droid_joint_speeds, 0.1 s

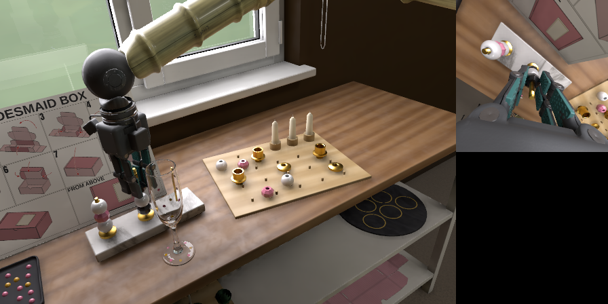R joints 102 12 68 88 104 71 -116, 759 120 878, 0 0 -100, 11 -99 0, 25. Torso joints 613. Camera 207 423 1286, 59 -62 -51, -75 -65 -8

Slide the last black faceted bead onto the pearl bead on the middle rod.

[-0.02, -0.01, -0.01, -0.01, -0.01, -0.01, 0.00, 0.64, 0.000]
